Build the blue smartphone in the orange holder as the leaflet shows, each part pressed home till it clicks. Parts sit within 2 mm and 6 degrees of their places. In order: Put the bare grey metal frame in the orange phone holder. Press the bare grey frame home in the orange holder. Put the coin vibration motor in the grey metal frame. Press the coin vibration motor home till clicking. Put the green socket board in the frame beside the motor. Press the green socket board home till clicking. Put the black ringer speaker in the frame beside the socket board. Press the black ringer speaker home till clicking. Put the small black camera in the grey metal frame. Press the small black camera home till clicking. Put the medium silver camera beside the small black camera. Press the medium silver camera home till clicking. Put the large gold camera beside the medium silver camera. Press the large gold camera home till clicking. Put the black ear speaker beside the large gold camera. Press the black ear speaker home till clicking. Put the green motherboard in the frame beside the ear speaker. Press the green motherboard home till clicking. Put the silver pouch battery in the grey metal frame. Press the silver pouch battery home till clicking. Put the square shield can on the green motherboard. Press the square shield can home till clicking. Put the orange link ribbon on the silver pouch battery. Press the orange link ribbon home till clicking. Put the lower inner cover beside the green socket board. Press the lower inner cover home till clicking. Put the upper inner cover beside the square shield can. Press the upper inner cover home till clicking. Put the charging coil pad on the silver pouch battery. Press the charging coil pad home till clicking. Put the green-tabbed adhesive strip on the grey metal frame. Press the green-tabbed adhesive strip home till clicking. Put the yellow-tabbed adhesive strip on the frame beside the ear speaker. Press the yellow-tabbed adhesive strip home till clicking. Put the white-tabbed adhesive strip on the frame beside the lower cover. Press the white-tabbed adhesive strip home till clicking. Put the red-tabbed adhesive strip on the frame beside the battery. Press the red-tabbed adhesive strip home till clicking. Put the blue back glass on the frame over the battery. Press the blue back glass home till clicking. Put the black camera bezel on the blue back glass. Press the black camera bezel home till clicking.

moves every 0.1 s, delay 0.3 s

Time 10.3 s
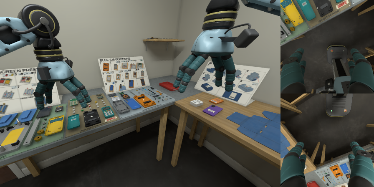C524 R543525322500600500400500493112t519434631i519566631m481566631r481434631e585507270 L437543330500600500600500507112t519566631i519434631m481434631r481566631e401523272 E496525

R500500499 L500500499
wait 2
Re502497501 Le499498500
Re504495500 Le497496500
Re506493500 Le496494500
Re506492500 Le495493500
Re507491501 Le495492500
Re508489501 L500500499e494491500
Re509488501 Le493490500
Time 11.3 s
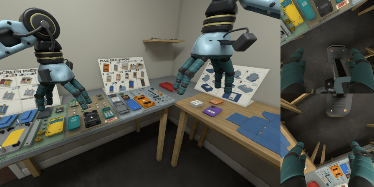C524 R543528322500600500400500493112t519434631i519566631m481566631r481434631e587507270 L437545330500600500600500507112t519566631i519434631m481434631r481566631e400524272 E496525

R500500499e509486500 Le493489500
Re509485500 Le492487499
Re510483501 Le492486499
Re510483501 Le492485500
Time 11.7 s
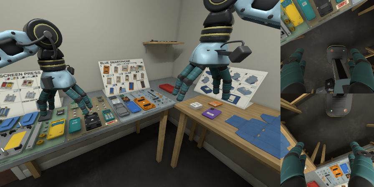C524 R543533322500600500400500493112t519434631i519566631m481566631r481434631e590509270 L437551330500600500600500507112t519566631i519434631m481434631r481566631e397526272 E496525

Re510482501 Le492485500
R501500499e509482501 Le493484500
Re509482502 Le493484500
Re508482502 Le494483500
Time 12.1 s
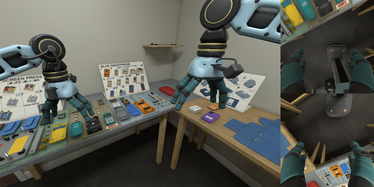C524 R543542322500600500400500493112t519434631i519566631m481566631r481434631e593511270 L437559330500600500600500507112t519566631i519434631m481434631r481566631e395529271 E496525

Re507482502 Le494484500
Re507482502 Le495484500
Re506482503 Le495484500
Re506482503 Le495484500
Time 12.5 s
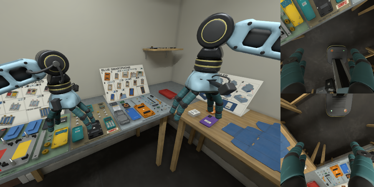C524 R543550322500600500400500493112t519434631i519566631m481566631r481434631e596514270 L437567330500600500600500507112t519566631i519434631m481434631r481566631e393532271 E496525

Re506482503 Le496484501
Re505482503 Le496484501
Re505482503 Le496483501
Re504481504 Le497483501
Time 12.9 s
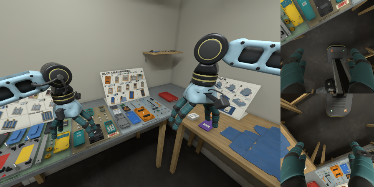C524 R543559322500600500400500493112t519434631i519566631m481566631r481434631e599516271 L437577330500600500600500507112t519566631i519434631m481434631r481566631e390535271 E496525

Re504481504 Le497482501
Re504481504 Le497483501
R500499499e503481504 L500499499e498483501
Re502482504 Le498484502
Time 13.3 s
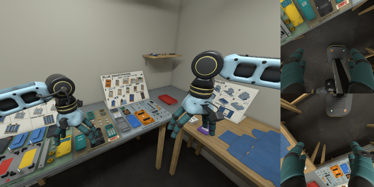C524 R543568322500600500400500493112t519434631i519566631m481566631r481434631e601518272 L437586329500600500600500507112t519566631i519434631m481434631r481566631e389538271 E496525

Re502485503 Le499486502
R500499498e501488503 Le499489501
Re501490503 Le499491501
hold
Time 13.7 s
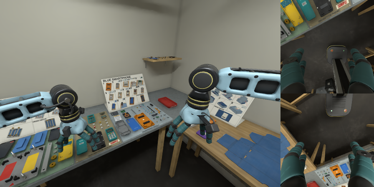C524 R543577322500600500400500493112t519434631i519566631m481566631r481434631e602521273 L437594329500600500600500507112t519566631i519434631m481434631r481566631e388541271 E496525

Re500493502 L500498499e500494501
Le500496501
hold
hold
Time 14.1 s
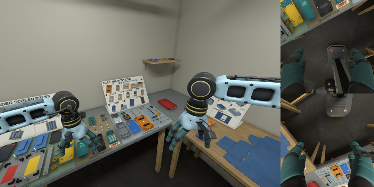C524 R543581322500600500400500493112t519434631i519566631m481566631r481434631e602522273 L437599329500600500600500507112t519566631i519434631m481434631r481566631e388543271 E496525

hold
hold
B503498502
B509494505
B515490508
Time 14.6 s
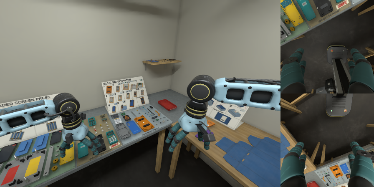C524 R543583322500600500400500493112t519434631i519566631m481566631r481434631e602523273 L437600329500600500600500507112t519566631i519434631m481434631r481566631e388544271 E496525

B522486512
B528482515
B534478518
B539474521
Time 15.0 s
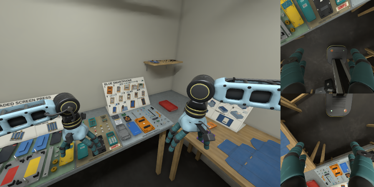C524 R543582323500600500400500493112t519434631i519566631m481566631r481434631e602523275 L437600330500600500600500507112t519566631i519434631m481434631r481566631e388544272 E496525

B544471524
B549469527
B553467529
B556464530
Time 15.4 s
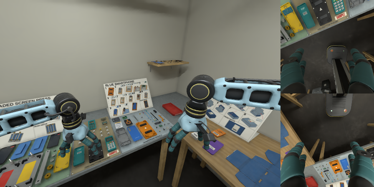C524 R543582323500600500400500493112t519434631i519566631m481566631r481434631e602523274 L437600330500600500600500507112t519566631i519434631m481434631r481566631e388544272 E496525

B559462531
B561461533
B562461534
R500499499 B563461534
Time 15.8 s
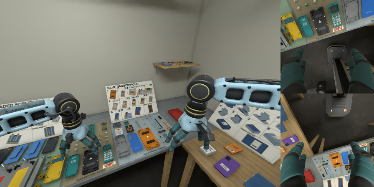C524 R543583322500600500400500493112t519434631i519566631m481566631r481434631e602523274 L437600330500600500600500507112t519566631i519434631m481434631r481566631e388544271 E496525

B563461534
B562461533
B560462532
B558463531
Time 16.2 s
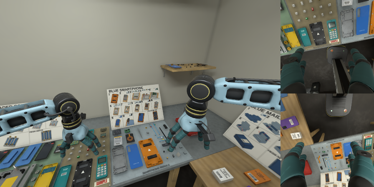C524 R543582322500600500400500493112t519434631i519566631m481566631r481434631e602523274 L437600330500600500600500507112t519566631i519434631m481434631r481566631e388544271 E496525

B555465530
B552467528
B548470526
B543472523
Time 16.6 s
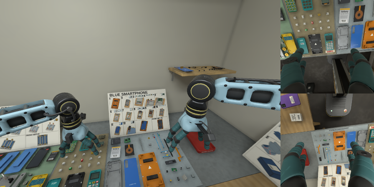C525 R543582322500600500400500493112t519434631i519566631m481566631r481434631e602523273 L437600329500600500600500507112t519566631i519434631m481434631r481566631e387543271 E496525

B537475521
B532479518
B526483514
B520487510
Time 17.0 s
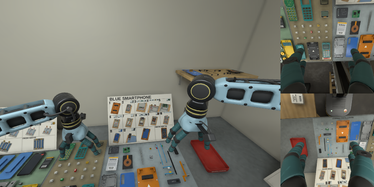C525 R543582322500600500400500493112t519434631i519566631m481566631r481434631e602523272 L437600329500600500600500507112t519566631i519434631m481434631r481566631e387543270 E496525

B513491507
B507496504
hold
hold
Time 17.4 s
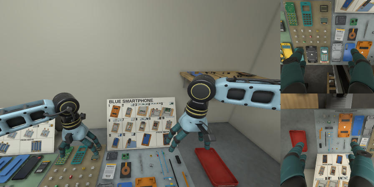C525 R543582322500600500400500493112t519434631i519566631m481566631r481434631e602523272 L437600329500600500600500507112t519566631i519434631m481434631r481566631e387543270 E496525

hold
hold
hold
hold
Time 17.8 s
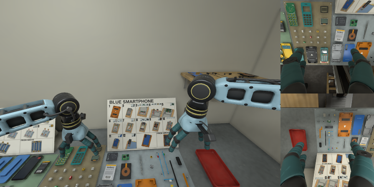C524 R543582322500600500400500493112t519434631i519566631m481566631r481434631e602523273 L437600329500600500600500507112t519566631i519434631m481434631r481566631e388543271 E496525

hold
hold
E499510
E495535
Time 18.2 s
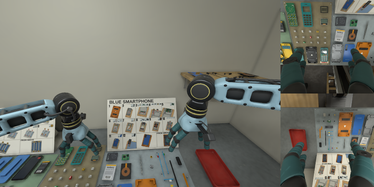C525 R543582322500600500400500493112t519434631i519566631m481566631r481434631e602523273 L437600329500600500600500507112t519566631i519434631m481434631r481566631e388543271 E496525

E491565
E488587
E488589
E491568
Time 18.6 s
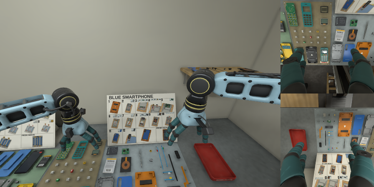C531 R541580323500600500400500492112t519434631i519566631m481566631r481434631e601521276 L436598329500600500600500508112t519566631i519434631m481434631r481566631e387541270 E495531

hold
hold
hold
hold
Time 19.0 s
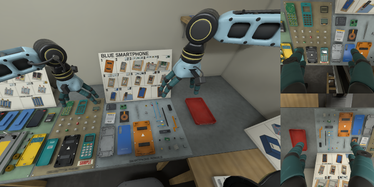C549 R538574328500600500401500488112t519434631i519566631m481566631r481434631e600515283 L432592329500600500599500512112t519566631i519434631m481434631r481566631e386535268 E493549

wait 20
R500501499 L501500499
R499506497499500500500e501506505 L506503502501500500500
R499514494497499500500e502512509 L514506506503500500500
R497527489495498499500e502517513 L527513512506500501500
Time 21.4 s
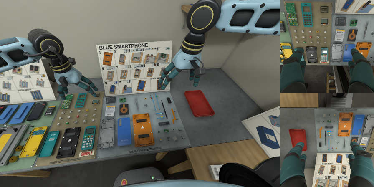C550 R537574328500600500401500487112t519434631i519566631m481566631r481434631e599514283 L431592329500600500599500513112t519566631i519434631m481434631r481566631e386535268 E492550

R496539485492497499500e501522517 L540519518508500501500
R495549481491497498500 L549523523511500501500
R494555479489496498500 L554525525512501501500
R494555479490496499500 L555526525512501501500
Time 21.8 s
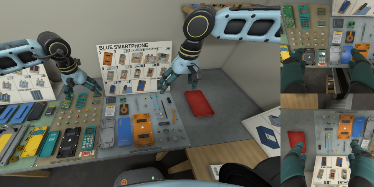C550 R537580326501600496401500486112t519434631i519566631m481566631r481434631e600518286 L437595332499600504599500513112t519566631i519434631m481434631r481566631e388535271 E492550

R494551480490497499500 L552525523512501501500
R495541483492498499500e493521516 L543520518510500500500
R496530487494498499500e494518513 L533514514508500500500
R497520491 L522509509506500500500
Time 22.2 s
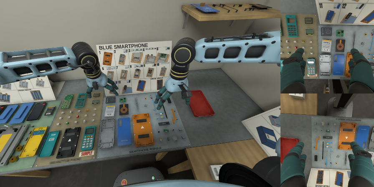C550 R534599319504599484402500482112t519434631i519566631m481566631r481434631e598525292 L455603341497599516599501512112t519566631i519434631m481434631r481566631e398536281 E492550

R498513494498499500500 L514506506
L507503502
hold
R499500499
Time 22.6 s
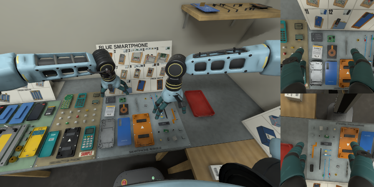C550 R533610315505597477402500479112t519434631i519566631m481566631r481434631e596531297 L466609347496597524599501513112t519566631i519434631m481434631r481566631e408538289 E492550

hold
hold
hold
hold
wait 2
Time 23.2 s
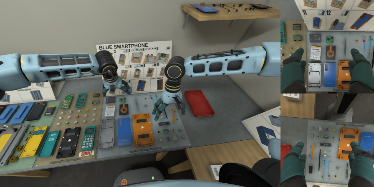C550 R533610315505597476402500479112t519434631i519566631m481566631r481434631e596531297 L467609347497597525599500512112t519566631i519434631m481434631r481566631e408539289 E492550

R500499498 L499499498
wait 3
R503502498501502500500t500506500i500494500m500494500r500506500 L498503494t500494500i500506500m500506500r500494500
R507506497502506500500t500512500i500488500m500488500r500512500e510509496 L495508487498500499500t500488500i500512500m500512500r500488500
R515513495504511501500t500512500e522518489 L491517476496501499500t500488500i500512500m500512500r500488500
R522519494507517501500t500511500i500489500m500489500r500511500e528523483 L487524466494501499500t500489500i500511500m500511500r500489500
R528525494509521500500t500511500i500489500m500489500r500511500e534526476 L484531458492501499500t500489500i500511500m500511500r500489500
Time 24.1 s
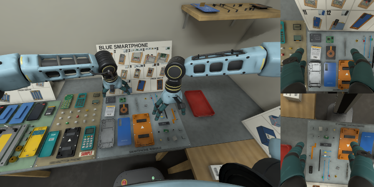C550 R533611314505597477402500481109t519438631i519563631m481563631r481437631e597532296 L467609346497597525599500512110t519563631i519437631m481437631r481563631e407539289 E492550

R531528493510524500500t500511495i500489498m500489498r500511498e534529471 L482534454491500499500t500489495i500511497m500511497r500489497e478510487
R532530492510525499500t500511490i500489493m500489493r500511493e533532468 L481537451490500498500t500490491i500511492m500511492r500489492
R532529492510525498500t500516482i500488486m500488486r500513486e530529466 L481537451490500498500t500495499i500507500m500507500r500493500
R529526493509522498500t500514485i500485483m500485483r500515483e523525469 L482535453490500498500t500487498i500521499m500521499r500479499
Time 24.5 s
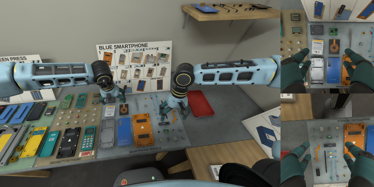C550 R541618313500599484400500501080t519453631i519549632m481549632r481451632e608541289 L462618335498598518599500511081t519547631i519451631m481451631r481549631e400542285 E492550

R524522494507519497500t500511488i500487485m500487485r500513485 L483531458491500499500t500498500i500504500m500504500r500496500
R518516495505514498500t500509493i500490489m500490489r500509489 L486525466493500499500t500492496i500513496m500513496r500487496
R512511497504510498500t500508497i500491494m500491494r500508494 L490520475495500500500t500489495i500519492m500519492r500481492
R506506498t500510499i500491497m500491497r500509497 L493515484496500500500t500486496i500521493m500521493r500479493
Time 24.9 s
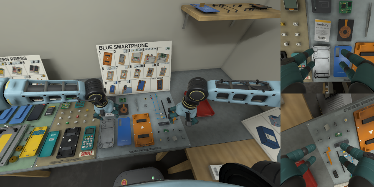C550 R552628311498600496404499529046t519471614i519533618m481533618r481468618e617550278 L456631318500600507599499511053t519535627i519466629m481466629r481534629e393547280 E492550

Rt500505500i500490499m500490499r500510499 L496511490t500507500i500490500m500490500r500510500
Rt500505500i500494499m500494499r500506499 L498506494t500506500i500490501m500490501r500510501
Rt500504499i500494499m500494499r500506499 Lt500514500i500478499m500478499r500522499
R500499499t500502499i500498499m500498499r500502499
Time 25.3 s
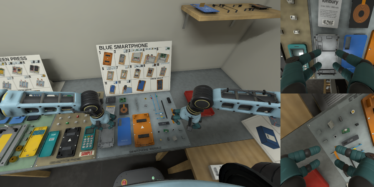C550 R556632311500600500408500540024t519482609i519522610m481522610r481478610e619552275 L453638310501600501599499512024t519524622i519484622m481484622r481516622e391550278 E492550

Rt500504497i500493496m500493496r500507496
Rt500501500i500498499m500498499r500502499 Li500496499m500496499r500504499
Rt500504498i500494497m500494497r500506497
Rt500500501i500500501m500500501r500500501
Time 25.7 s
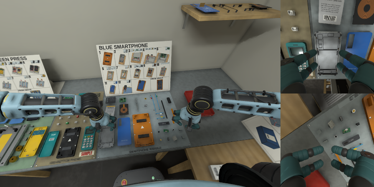C550 R556632310500600500408500540014t519486608i519516609m481516609r481484609e619552275 L452639309501600501599499512059t519538622i519463623m481463623r481537623e391550278 E492550

Rt500499501i500501502m500501502r500499502
Rt500498502
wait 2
L500505500
L501510501500500501500
L501515501
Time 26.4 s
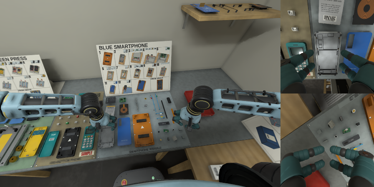C550 R556632311500600500408500540011t519487609i519513609m481513609r481486609e619552275 L452639309501600501599499512062t519539622i519461622m481461622r481539622e391550278 E492550

L501517500500500501500
L500515499
L500512499
L500508499
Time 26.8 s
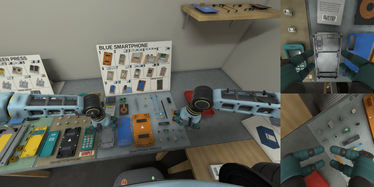C550 R556632311500600500408500540011t519487609i519513609m481513609r481486609e619552275 L453643310500600500599500512062t519539622i519461622m481461622r481539622e392552280 E492550

L500505499
L499503499
L499503499
hold
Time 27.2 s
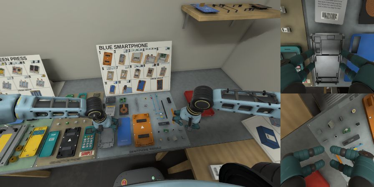C550 R556632311500600500408500540011t519487609i519513609m481513609r481486609e619552275 L453646310500600500599500512062t519539622i519461622m481461622r481539622e393554281 E492550

hold
Lt500493494i500507494m500507494r500493494
hold
Lt500493494i500507494m500507494r500493494
Lt500499500i500502500m500502500r500498500
Lt500496500i500507500m500507500r500493500
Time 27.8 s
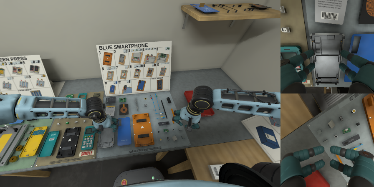C550 R556632311500600500408500539011t519487609i519513609m481513609r481486609e619552275 L453647310500600500599500512057t519536618i519463619m481463619r481536618e393554281 E492550

Lt500492499i500513498m500512498r500488498
Lt500491498i500514497m500514497r500486497
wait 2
L499497499
L501492499
L509485500500500500500
L520481501
L541483504e528493523
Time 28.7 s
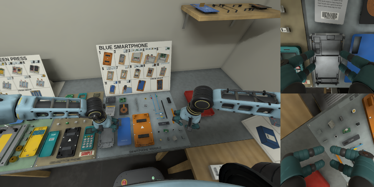C550 R556632311500600500408500540011t519487609i519513609m481513609r481486609e619552275 L453647310500600500599500512057t519536619i519463619m481463619r481536619e393554281 E492550

L560489507
L574494509
L578497508
L576497508
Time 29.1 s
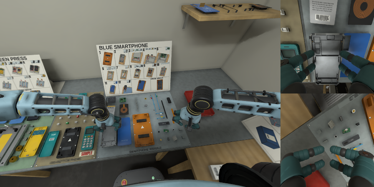C550 R556632311500600500408500540011t519487609i519513609m481513609r481486609e619552275 L459642311499600500599501512057t519536619i519463619m481463619r481536619e397552284 E492550

L570498506
L556500505501500498500
L540503503
L523506502
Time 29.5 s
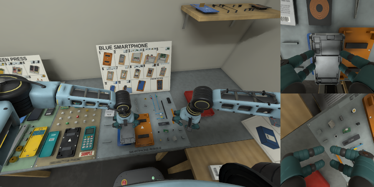C550 R556632310500600500408500540011t519487609i519513609m481513609r481486609e618552275 L487641314499600500599501512057t519536619i519463619m481463619r481536619e423556296 E492550

L510508501
L503506500
hold
hold
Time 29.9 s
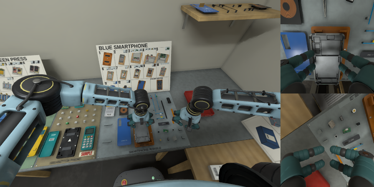C550 R556632310500600500408500540011t519487609i519513609m481513609r481486609e618552275 L501642315500600500599500512057t519536619i519463619m481463619r481536619e432559298 E492550

hold
hold
hold
hold
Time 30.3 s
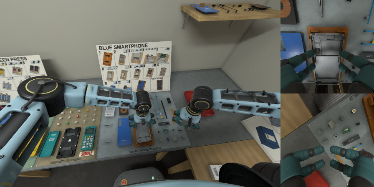C550 R556632310500600500408500540011t519487609i519513609m481513609r481486609e618552275 L501643316500600500599500512057t519536619i519463619m481463619r481536619e432559298 E492550

L500501499
L501503499
L501504499
L500503500
L499502500
hold
L499500499
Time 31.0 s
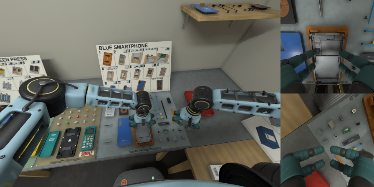C550 R556632310500600500408500540011t519487609i519513609m481513609r481486609e618552275 L502644316500600500599500512057t519536619i519463619m481463619r481536619e433560298 E492550

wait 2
L499498499t500496499i500507499m500507499r500493499
L499497499t500501500i500501500m500501500r500501500
L499496499t500503504i500497504m500497504r500503504
Lt500503503
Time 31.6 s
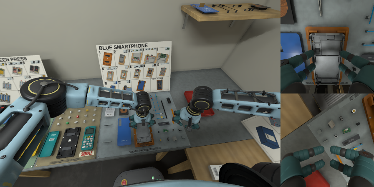C550 R556632310500600500408500540011t519487609i519513609m481513609r481486609e618552275 L502645316500600500599500512057t519536619i519463619m481463619r481536619e433560298 E492550

L500498499t500502503i500498503m500498503r500502503
L500498499
L500496499
L499494499
